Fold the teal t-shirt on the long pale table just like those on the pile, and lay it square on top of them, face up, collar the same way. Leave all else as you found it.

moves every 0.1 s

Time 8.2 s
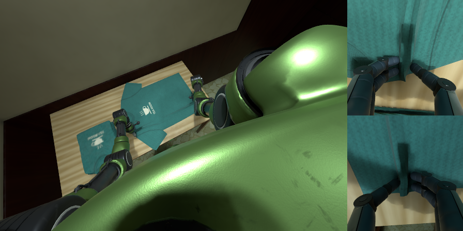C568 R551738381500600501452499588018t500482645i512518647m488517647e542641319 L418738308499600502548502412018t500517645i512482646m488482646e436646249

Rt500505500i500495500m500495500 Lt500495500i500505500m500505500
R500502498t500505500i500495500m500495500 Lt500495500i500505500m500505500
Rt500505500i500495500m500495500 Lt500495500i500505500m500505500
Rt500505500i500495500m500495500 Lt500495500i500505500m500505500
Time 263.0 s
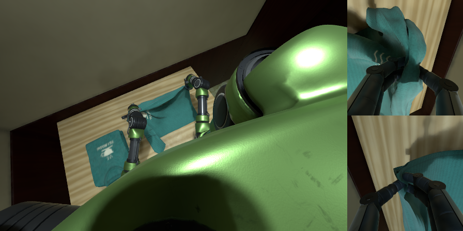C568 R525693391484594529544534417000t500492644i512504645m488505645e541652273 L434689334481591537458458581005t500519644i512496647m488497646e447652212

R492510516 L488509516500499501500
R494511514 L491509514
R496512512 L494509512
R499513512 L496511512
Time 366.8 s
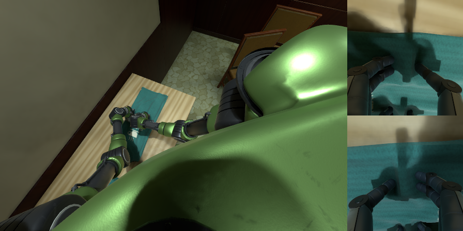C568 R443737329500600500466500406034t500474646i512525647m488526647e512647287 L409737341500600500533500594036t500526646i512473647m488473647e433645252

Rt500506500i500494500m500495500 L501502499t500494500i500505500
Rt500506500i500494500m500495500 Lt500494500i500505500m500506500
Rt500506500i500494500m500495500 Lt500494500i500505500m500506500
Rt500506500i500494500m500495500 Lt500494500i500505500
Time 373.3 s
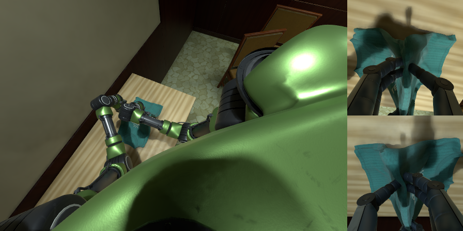C568 R443691328495600503467501406002t500486645i512504647m488506646e521650283 L409691339500600501533499594003t500513645i512493646m488494646e437648243

R500475499502500500500 L500475498
R501476499502499500500 L501475498502499499500
R501476499503499500500 L501476498
R501476498 L501476498502500499500
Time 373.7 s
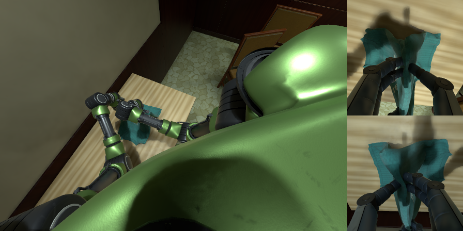C568 R443683328495600505468503405002t500486645i512504647m488506646e520649283 L409683339501600503532497595003t500513645i512493646m488494646e437648243

R500476498502499500500 L500477498502499499500
R500477498502499499500 L500477497502499499500
R500478498503499499500 L500477496502498499500
R500478498503498499500 L500477496503498499500
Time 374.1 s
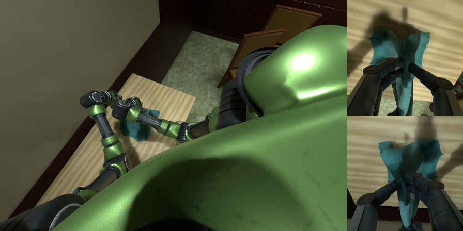C568 R443675327496600508469506405002t500486645i512504647m488506646e518649283 L409675338502600506531494595003t500513645i512493646m488494646e436648244

R501478498504498499500 L499477495504498499500
R501478498504497499500 L499478494504497499500
R501477498504497499500 L499478493504497499500
R500478498504496499500 L500478493504497499500
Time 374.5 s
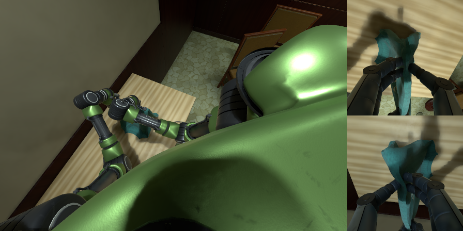C568 R443668327497599512472511405002t500486645i512504647m488506646e517648283 L408668337503599510528489595003t500513645i512493646m488494646e436648242

R500478498505496499500 L500478493504496499500
R500480497505496498500 L499479493505496499500
R501480497505496498500 L499480492505496499500
R501481496505496499500 L499481492505496499500
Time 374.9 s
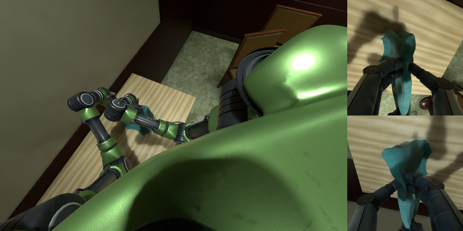C568 R443660326498598518477516404002t500486645i512504647m488506646e515648282 L408661335503599516524484596003t500514645i512493646m488494646e436649241

R501482497505496499500 L499482491504496499500
R500483496505496499500 L499483491504495499500
R500483496505495499500 L499483490504495499500
R499484495505495499500 L499483489505495499500
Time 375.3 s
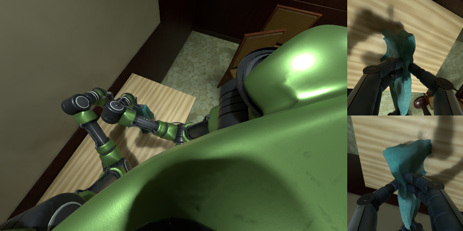C568 R443654325498597523482522404002t500486645i512504647m488506646e514648282 L407655332504598521518478596003t500513645i512493646m488494646e437649238

R499484494504495499500 L499483488505495499500
R499484493504495499500 L499484487505495499500
R499484493505495498500 L498485486505495499500
R499485492505495498500 L498486485505494500500
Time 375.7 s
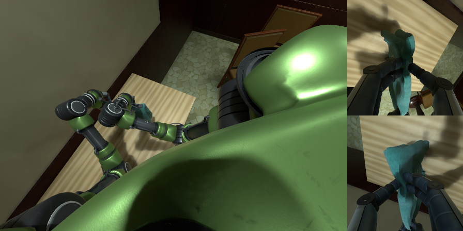C568 R442649324498596528488528405002t500486645i512504647m488506646e513647281 L406649328503596527512472595002t500513645i512493646m488494646e438650235

R499486492505494498500 L498486485504494500500
R499487492504494499500 L499487485504494500500
R499488492504495499500 L498487485504495500500
R499489492504495499500 L499489485504495500500
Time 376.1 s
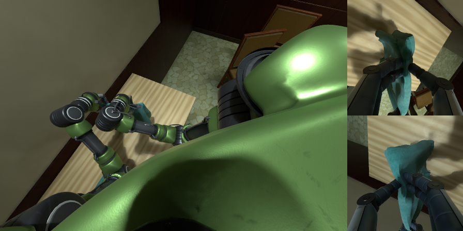C568 R441645321497594533495533406002t500486645i512504647m488506646e512647279 L405645323501595533505467594002t500513645i512493646m488494645e440651231

R499490493504495499500 L499490486504495500500
R499491493503496499500 L499490487503495500500
R499492493503496499500 L499491487503495500500
R499492493503496499500 L499492488503495500500
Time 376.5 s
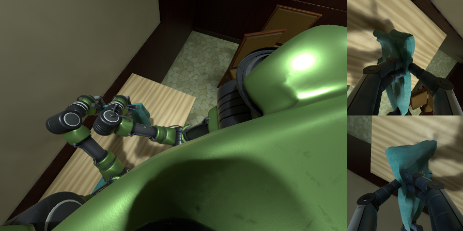C568 R440641319497593537500537407002t500486645i512504647m488506646e512647278 L404642319500593537500463593002t500513645i512493646m488494645e442651227

R499492493503496499500 L499492488503496500500
R499492493503496499500 L500493488502496500500
R499493494502496499500 L500493488502496500500
R499494494502496499500 L500494488502496500500
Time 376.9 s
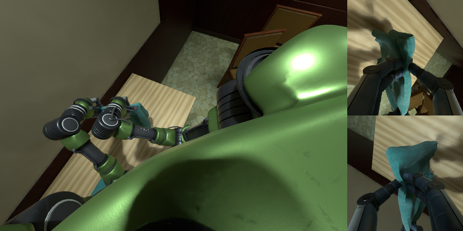C568 R439639317496592540505540408002t500486645i512504647m488506646e511647277 L403639315498592539495461592002t500513645i512493646m488494645e444652224

R499494494502496499500 L500494489502496501500
R499495493502497499500 L500495489502496501500
R499496493502497500500 L499495490502496501500
R500497495 L500497492
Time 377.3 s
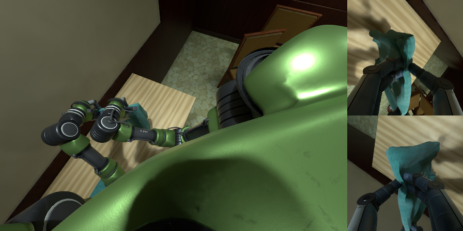C568 R438637315496591541510542410002t500486645i512504647m488506646e511647276 L403638311495591541491458590002t500513645i512493646m488494645e446652221

R501498498501499500500
hold
hold
hold
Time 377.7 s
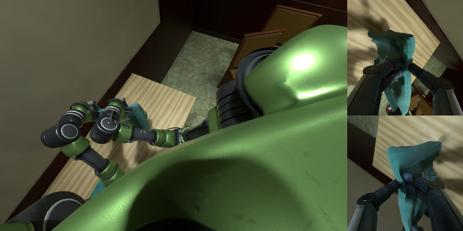C568 R438637315495591542510542410002t500486645i512504647m488506646e511647276 L402637310495591542490458590002t500513645i512493646m488494645e446652220

hold
hold
hold
hold
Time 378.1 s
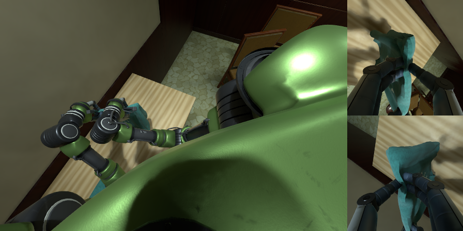C568 R438637315495591542510542410002t500486645i512504647m488506646e511647276 L402637310495591542490458590002t500513645i512493646m488494645e446652220

hold
L502499500
hold
hold
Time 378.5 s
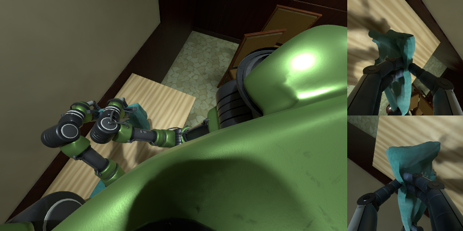C568 R438637315495591542510542410002t500486645i512504647m488506646e511647276 L403637310495591542490458590002t500513645i512493646m488494645e446652220

hold
hold
hold
hold
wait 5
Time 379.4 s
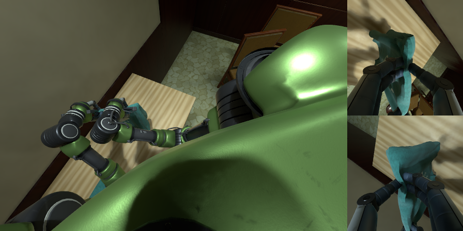C568 R438637315495591542510542410002t500486645i512504647m488506646e511647276 L403637311495591542490458590002t500513645i512493646m488494645e446652220

B499499501
B498499502
B497498503
B496498505
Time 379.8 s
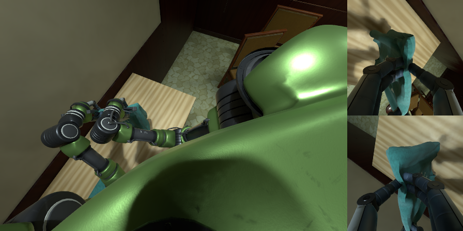C568 R438637315495591542510542410002t500486645i512504647m488506646e511647276 L403637310495591542490458590002t500513645i512493646m488494645e446652220

B495497506
B494497506
B493496507
B493496508
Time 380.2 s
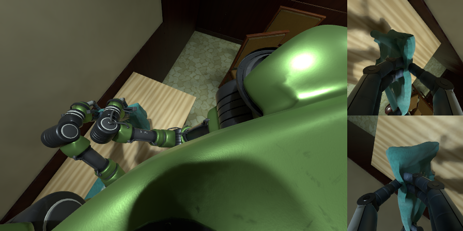C568 R438637315495591542510542410002t500486645i512504647m488506646e511647276 L403637310495591542490458590002t500513645i512493646m488494645e446652221

B493496509
B492495510
B490495511
R502499499 B490494512
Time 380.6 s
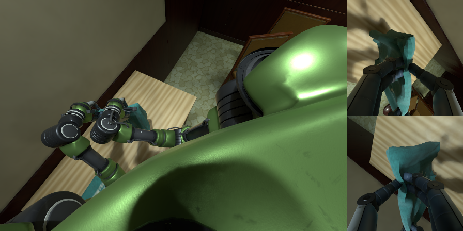C568 R438637315495591542510542410002t500486645i512504647m488506646e511647276 L403637310495591542490458590002t500513645i512493646m488494645e446652220

B489494513
B489494513
B488494514
B488493514
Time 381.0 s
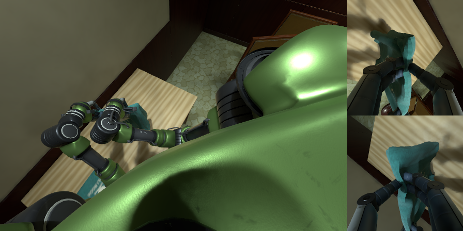C568 R438637315495591542510542410002t500486645i512504647m488506646e511647277 L403637310495591542490458590002t500513645i512493646m488494645e446652221

B487492515
B487492516
B486492516
B486492516
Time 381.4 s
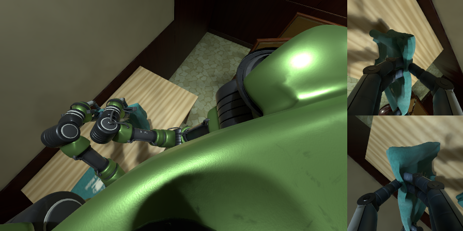C568 R438637315495591542510542410002t500487645i512504647m488506646e510647276 L403637310495591542490458590002t500513645i512493646m488494646e445652221

B486492517
B486492517
B485492517
B485491517
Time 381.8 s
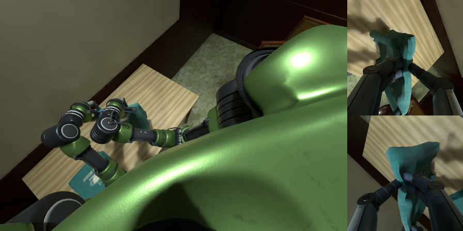C568 R438637315495591542510542410002t500487645i512504647m488506646e511647277 L403637310495591542490458590002t500513645i512493646m488494646e446652221

B485491518
B485491518
B485492518
B485492517
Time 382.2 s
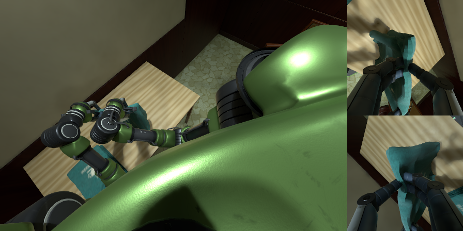C568 R438637315495591542510542410002t500487645i512504647m488506646e510647277 L403637310495591542490458590002t500513645i512493646m488494646e445652221

B485491517
B485491517
Rt500519491 B486492517
B486492517
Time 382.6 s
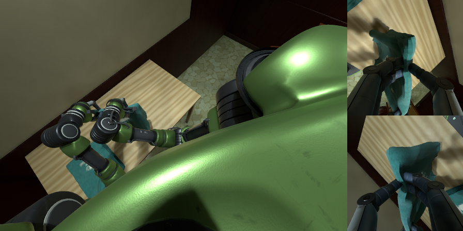C568 R438637315495591542510542410002t500487645i512504647m488506646e510647277 L403637311495591542490458590002t500513645i512493646m488494646e445652221

B486492517
B486492516
B487492515
B487492515
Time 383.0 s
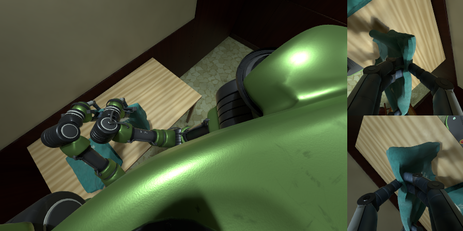C568 R438637315495591542510542410002t500487645i512504647m488506646e511647277 L403637311495591542490458590002t500513645i512493646m488494646e446652221

B488493515
B488494514
B489494513
B489494512
